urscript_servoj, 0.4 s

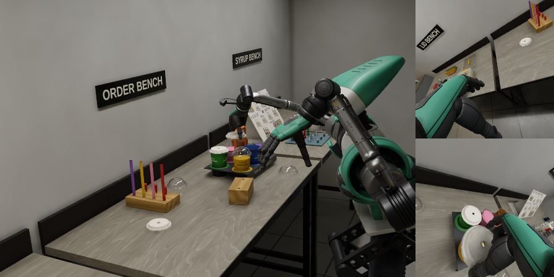R joints 114 71 -81 97 -122 107 -100, 538 -456 230, 0 0 -100, 43 -90 0, 63, tips 15 -7 124, 15 97 124, 6 44 68, -10 42 61, -21 40 55. L joints -37 87 108 118 101 -109 27, 342 385 366, 0 0 -100, -100 0 0, 96, tips 15 12 123, 21 -106 124, 4 -106 125, -13 -107 122, -28 -104 102. Torso joints 173. Base. Camera 378 1559 751, 14 -96 -26, -99 -13 -5
servoj([1.9934, 1.2345, -1.4122, 1.6961, -2.1315, 1.8610, -1.7476]) # right
rq_move(88) # right
set_thumb([0.015, -0.007, 0.124]) # right
set_index([0.015, 0.097, 0.124]) # right
set_middle([0.006, 0.044, 0.068]) # right
set_ring([-0.010, 0.042, 0.061]) # right
set_little([-0.021, 0.040, 0.055]) # right
servoj([-0.6424, 1.5164, 1.8860, 2.0653, 1.7561, -1.9047, 0.4717]) # left
rq_move(0) # left
set_thumb([0.015, 0.012, 0.123]) # left
set_index([0.021, -0.106, 0.124]) # left
set_middle([0.004, -0.106, 0.125]) # left
set_ring([-0.013, -0.107, 0.122]) # left
set_little([-0.028, -0.104, 0.102]) # left
set_torso([0.173])
set_base([0.000, 0.000, 0.0000])

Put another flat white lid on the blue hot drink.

servoj([1.9945, 1.4382, -1.3784, 1.6871, -2.1634, 1.8450, -1.8512]) # right
rq_move(128) # right
set_thumb([0.016, -0.001, 0.125]) # right
set_index([0.016, 0.090, 0.126]) # right
set_ring([-0.010, 0.042, 0.060]) # right
set_base([0.000, 0.000, 0.0002])
